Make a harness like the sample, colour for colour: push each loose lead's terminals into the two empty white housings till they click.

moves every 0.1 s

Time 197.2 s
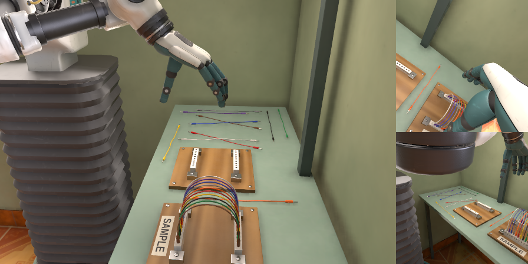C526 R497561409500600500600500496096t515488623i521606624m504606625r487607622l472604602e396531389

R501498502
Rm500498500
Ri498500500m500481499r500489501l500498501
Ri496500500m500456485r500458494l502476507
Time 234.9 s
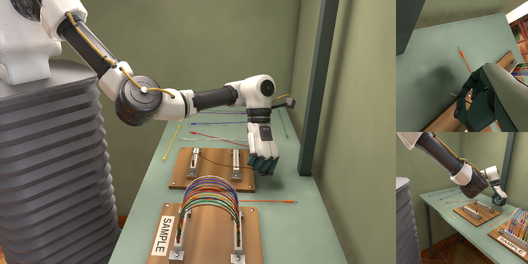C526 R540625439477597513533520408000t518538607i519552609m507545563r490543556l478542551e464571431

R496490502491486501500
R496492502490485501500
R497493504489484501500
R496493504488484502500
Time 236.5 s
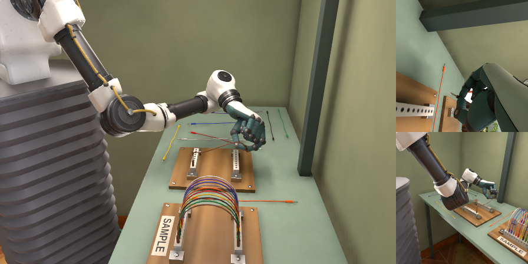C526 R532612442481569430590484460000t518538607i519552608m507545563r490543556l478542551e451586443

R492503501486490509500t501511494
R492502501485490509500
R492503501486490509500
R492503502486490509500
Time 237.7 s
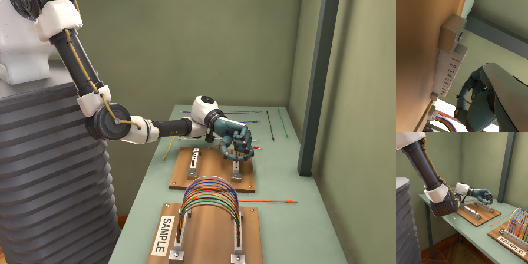C526 R526618441491530405600500491000t518538607i519552608m507545563r490543556l478542551e440592447

R499503499
hold
hold
R500498501
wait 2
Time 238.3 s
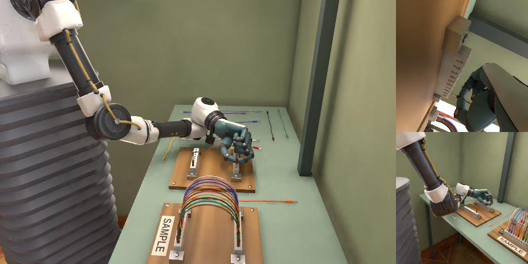C526 R526619441491530405600500491000t518538607i519552608m507545563r490543556l478542551e440592447

R499499501499500500500
R499500501
R499501501
R499501501
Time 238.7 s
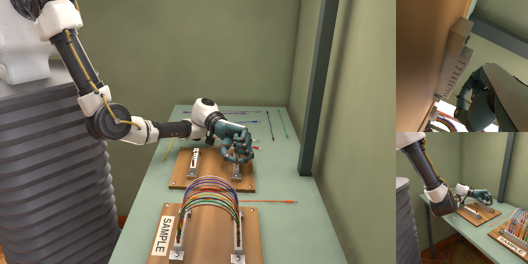C526 R526620441491529405600500491000t518538607i519552608m507545563r490543556l478542551e440592448

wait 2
Rt501512493i503487489
Rt502515492i504485488
Rt502518489i504482485
R500501501502500500500t503521487i505480483
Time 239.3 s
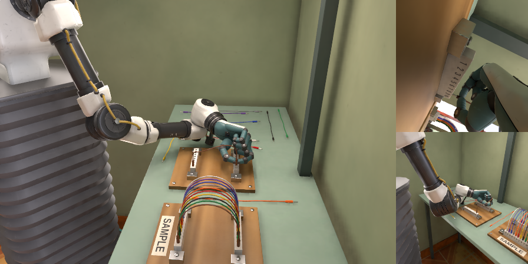C526 R526620441491529405600500491000t518538607i519552608m507545563r490543556l478542551e440592448

R501503502504500499500t503518489i505482485m500501499
R500504502504500499500t503520487i505480483
R500503502503500500500t504522485i506478480
R500503501t504523484i506477479
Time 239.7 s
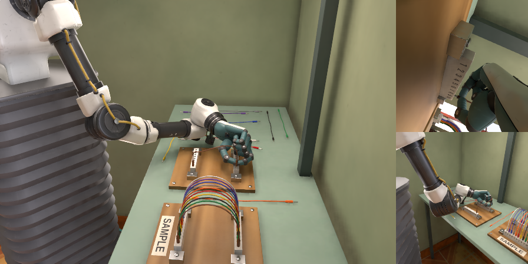C526 R526621441492533406600500491000t517538606i519552609m507546562r490543556l478542551e440592447

Ri506477478
hold
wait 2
R500500501t505521486i506479481
R500499501t502510495i502489493
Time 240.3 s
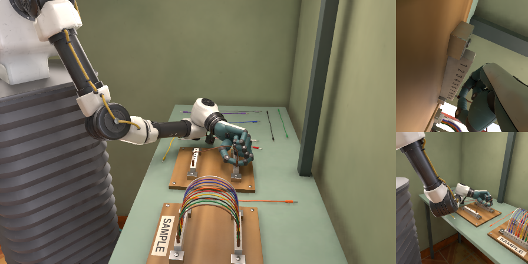C526 R526622441491534406600500491000t517538606i519552609m507546562r490543556l478542551e440592447

R501498501t500499500i500501500
R500497501t500497500i500503500
R500493500501500499500t500495500i499505500
R499488500t500493501i499509499m500499504r500499502l500499501
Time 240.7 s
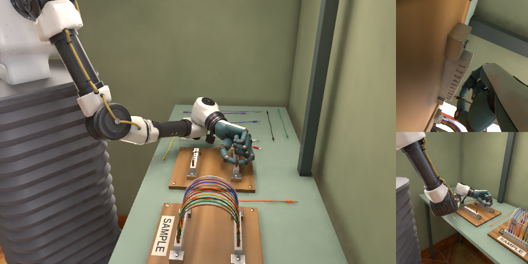C526 R526621441492534406600501491000t517536606i519554609m507546562r490543556l478542551e440592447

R498486500501500500500t500496500i499506499m500498507r500498506l501498505
R497488500t501501500m500498507r500499504l501497505
Rm500499507r500497504l500499504
Rm500500502r500498504l500500503
